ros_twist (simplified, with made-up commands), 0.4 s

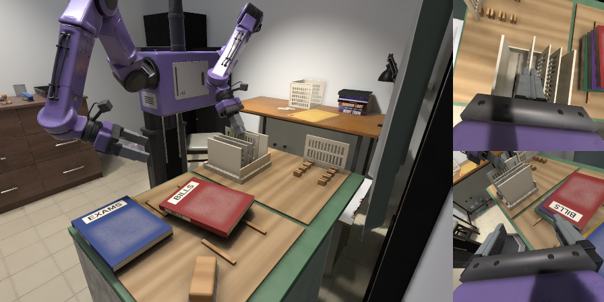R 333 -384 163, 41 77 -49, 86 -51 -9, 94. L 429 -39 151, 57 0 -82, 0 -100 0, 3. Base. Camera 938 -713 433, -60 70 -40, 76 65 0

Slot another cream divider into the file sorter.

right_twist: {linear: {x: 0.000, y: 0.000, z: 0.000}, angular: {x: 0.00, y: 0.00, z: 0.00}}
right_gripper: {position: 0.094}
left_twist: {linear: {x: 0.000, y: -0.001, z: -0.021}, angular: {x: -0.01, y: -0.02, z: 0.00}}
left_gripper: {position: 0.000}
cmd_vel: {linear: {x: 0.000, y: 0.000}, angular: {z: 0.000}}
